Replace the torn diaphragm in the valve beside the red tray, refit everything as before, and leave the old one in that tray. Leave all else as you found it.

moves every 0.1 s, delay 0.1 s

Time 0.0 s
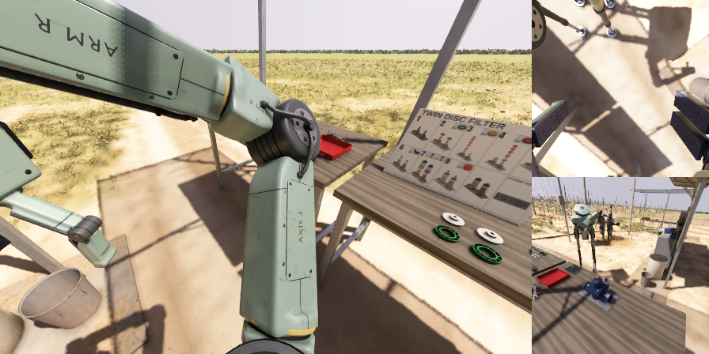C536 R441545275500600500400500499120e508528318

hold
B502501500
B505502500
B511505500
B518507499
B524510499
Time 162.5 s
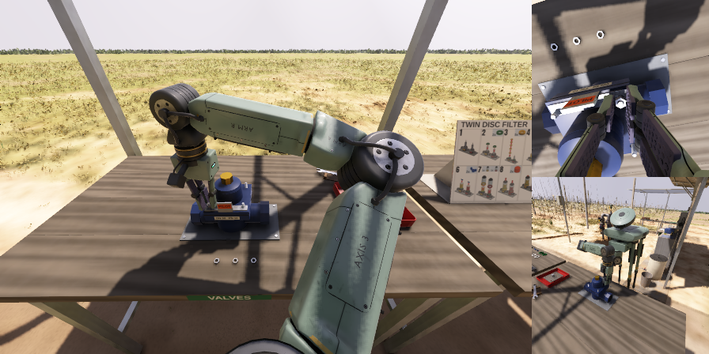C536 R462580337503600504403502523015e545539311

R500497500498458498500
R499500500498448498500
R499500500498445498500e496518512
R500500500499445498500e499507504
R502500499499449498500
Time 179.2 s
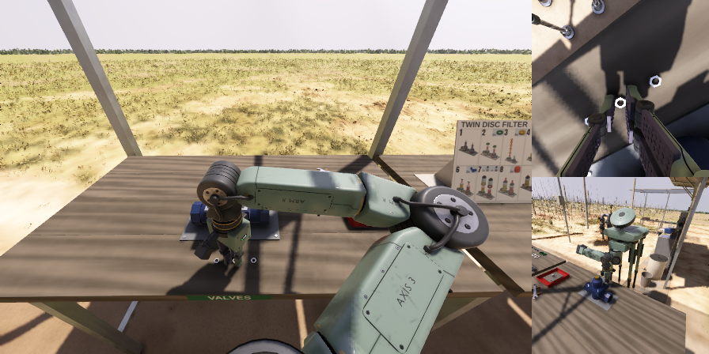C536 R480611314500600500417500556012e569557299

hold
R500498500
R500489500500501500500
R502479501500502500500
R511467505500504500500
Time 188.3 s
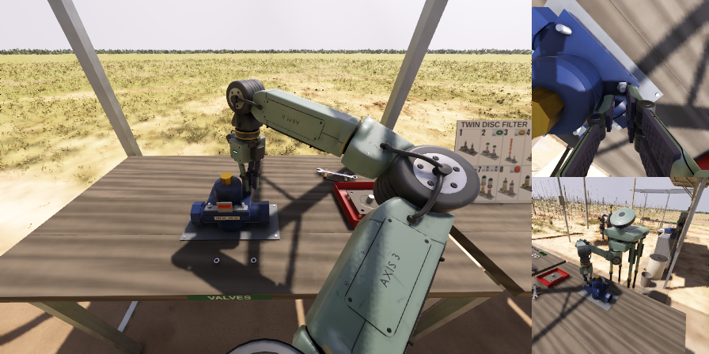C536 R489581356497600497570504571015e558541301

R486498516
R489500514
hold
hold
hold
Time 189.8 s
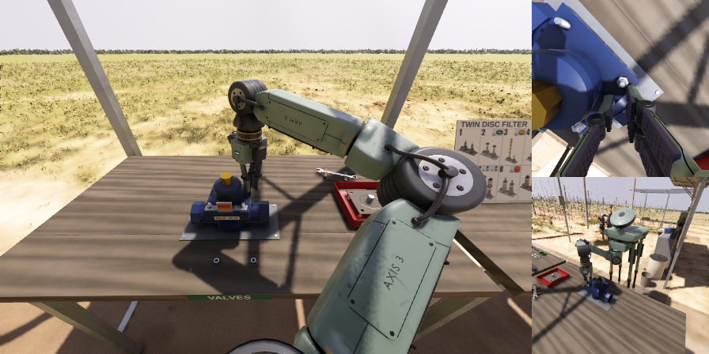C536 R489581356497600498570504571015e558541301

R476501523
R482506518
R497508504
R511508490
R523506478
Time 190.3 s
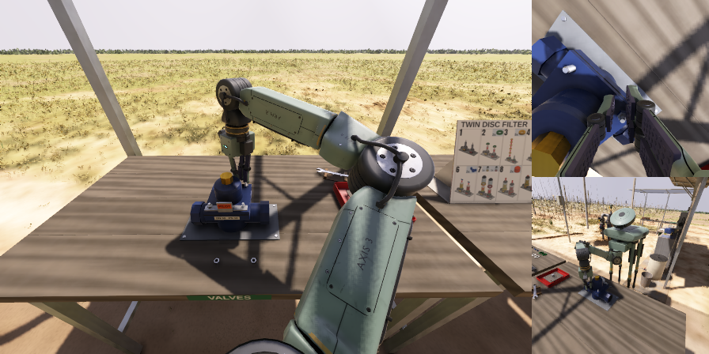C536 R481582364497600497570504571014e551541308

R527504474
R519500481
R507497493
R490495509
R478496521
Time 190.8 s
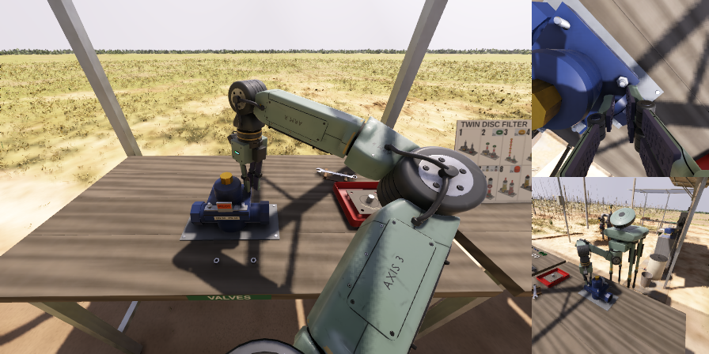C536 R489581356497600497570504571015e557540302

R476501524
R482506518
R496508504
R510507490
R523506478
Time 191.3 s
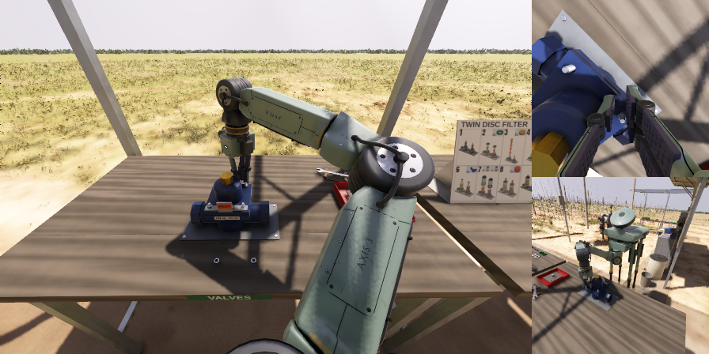C536 R481582364497600497570504571014e551540308

R527504474
R521501480
R509497492
R495496507
R486497516
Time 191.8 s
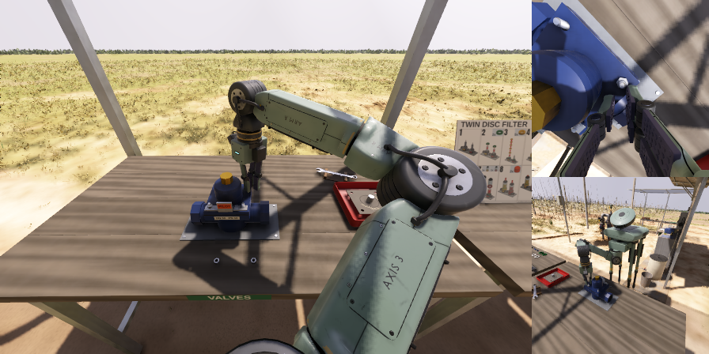C536 R489581356497600497570504571015e557540302

R488500514
R495500506
hold
hold
R500500500501485500504
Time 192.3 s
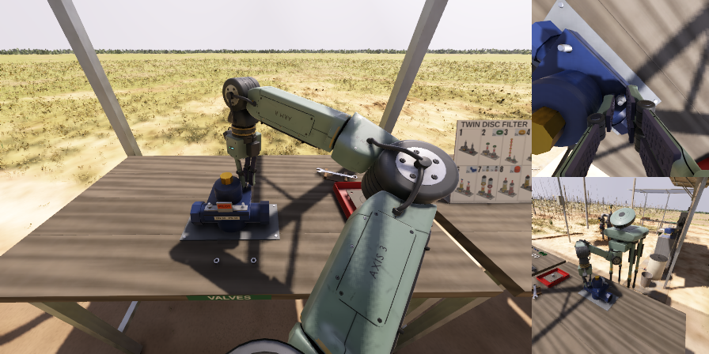C536 R485581361497600497570505571015e554540305

R500501500501472501500
R500505500501472501500
R500508500500482501500
R500506500500491500500
R500503500
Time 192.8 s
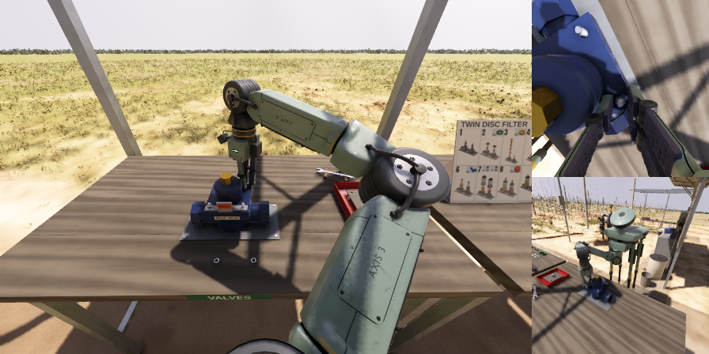C536 R485582360497600497544504590019e555545307

hold
hold
R500500500500500500481
hold
hold
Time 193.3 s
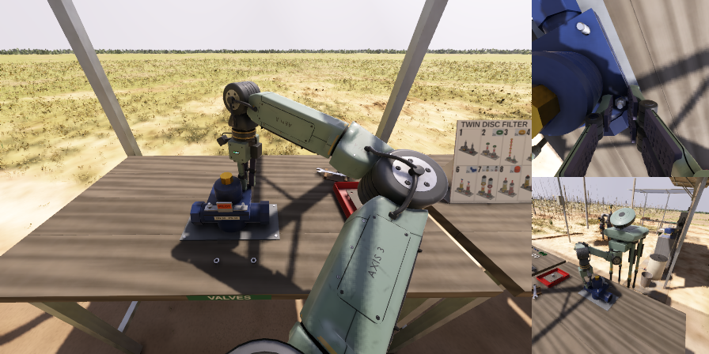C536 R485583361497600497541504591017e555545307

hold
hold
hold
R500500500500504500500
R500500500500523499500
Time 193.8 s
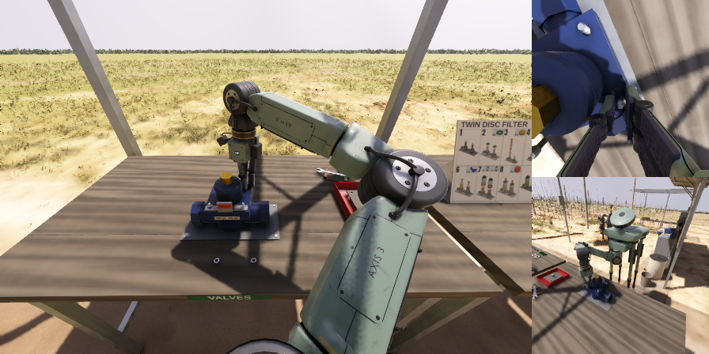C536 R485583360497600497543504590012e555545307

R500500500499540499500
R500500500499532499500
R500500500499515500500
hold
hold
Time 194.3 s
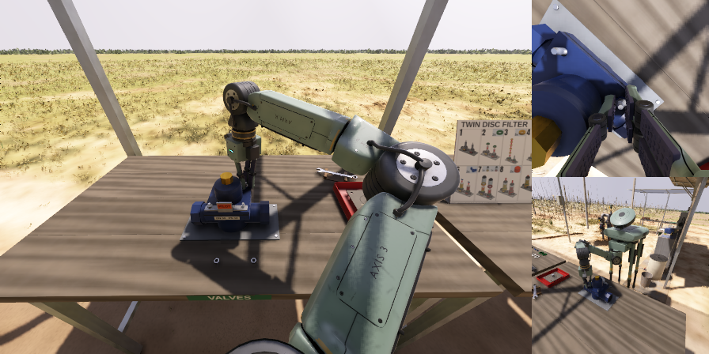C536 R485583360497600497574505567012e554541305

R501500500500500500510
R501500500500500500507
hold
hold
R500498500
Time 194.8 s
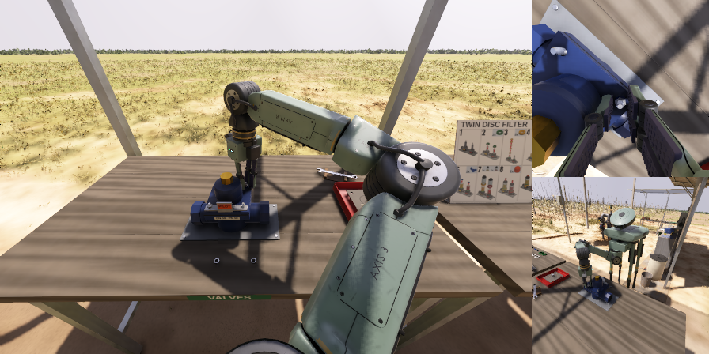C536 R485583361496600497574505567019e554541305

R499490500500500499500
R501481499501499499500
R510479495501496499500
R522483491501493499500
R538495484501488499500
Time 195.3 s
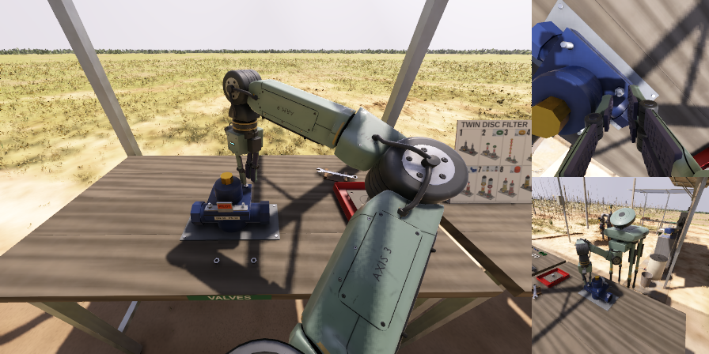C536 R489576359498600498570503571019e556538302

R549506477502485499500
R554516469501483499500
R549522463501482499500
R531527458500482499500
R511530455500483499500
